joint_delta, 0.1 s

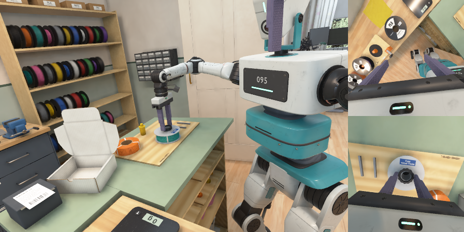R joints 116 75 -115 109 -84 89 -99, 404 -394 939, 0 0 -100, 76 65 0, 57. L joints -5 144 41 82 -34 115 -151, 327 295 1307, 0 0 -100, 0 -100 0, 128. Torso joints 343. Base. Camera 649 545 1330, -28 -90 -33, -93 34 -12

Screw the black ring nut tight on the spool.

R524497467499505488777491 L498502501496500501499500 T499 B500500500
